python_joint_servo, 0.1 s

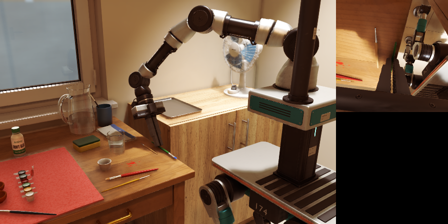R joints -36 72 9 68 13 66 33, 329 401 771, -54 0 -84, 0 -100 0, 5. Torso joints 234. Camera -649 985 1290, 80 -51 -32, -54 -84 -1
arm.servo_j([-0.626, 1.256, 0.165, 1.191, 0.225, 1.148, 0.574])
arm.gripper.move(0.005)
torso.move(0.234)

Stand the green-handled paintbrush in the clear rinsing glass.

arm.servo_j([-0.644, 1.150, 0.167, 1.264, 0.194, 1.106, 0.541])
arm.gripper.move(0.000)
